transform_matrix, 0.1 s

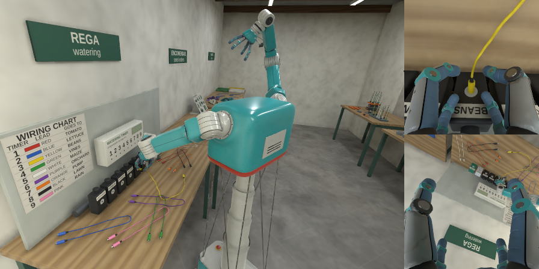R 288 -184 817, 57 28 -77, -26 95 15, 126, tips 0 -73 123, 72 0 123, 0 72 123, -72 0 123. L 572 319 82, 20 12 -97, -96 20 -17, 57, tips 0 31 123, 31 0 123, 0 -39 123, -31 0 123. Base. Camera -511 839 777, 67 -64 -36, -68 -73 5
right matrix: -0.780 -0.257 0.571 0.288 -0.110 0.954 0.279 -0.184 -0.617 0.154 -0.772 0.817; gripper: 0.126; thumb: 0.000 -0.073 0.123; index: 0.072 0.000 0.123; middle: 0.000 0.072 0.123; ring: -0.072 0.000 0.123
left matrix: -0.169 -0.965 0.201 0.572 -0.973 0.196 0.124 0.319 -0.159 -0.175 -0.972 0.082; gripper: 0.057; thumb: 0.000 0.031 0.123; index: 0.031 0.000 0.123; middle: 0.000 -0.039 0.123; ring: -0.031 0.000 0.123
base: 0.000 0.000 0.000

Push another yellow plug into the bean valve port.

right matrix: -0.779 -0.257 0.572 0.287 -0.110 0.954 0.278 -0.184 -0.617 0.154 -0.772 0.817
left matrix: -0.163 -0.967 0.194 0.534 -0.974 0.189 0.123 0.311 -0.156 -0.169 -0.973 0.107; gripper: 0.058; thumb: 0.000 0.032 0.123; index: 0.032 0.000 0.123; middle: 0.000 -0.038 0.123; ring: -0.032 0.000 0.123
